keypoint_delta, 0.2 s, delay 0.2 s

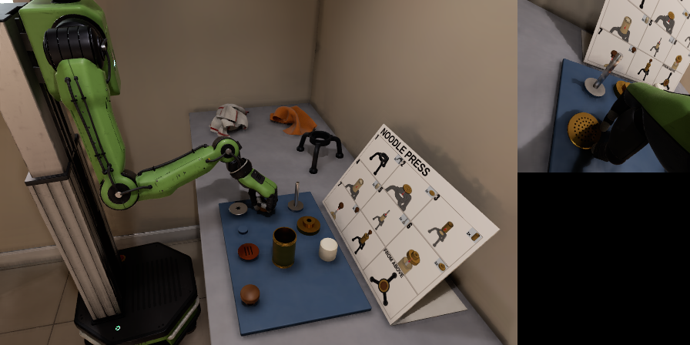R 17 674 765, 0 100 0, 96 0 -29, 11, tips 15 28 124, 15 65 126, 6 43 75, -10 40 66. Base. Camera 701, 0 58 81, 100 0 0

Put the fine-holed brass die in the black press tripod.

R503502536495500497505500503t500500500i500501500m500500500r500500500 B500500500
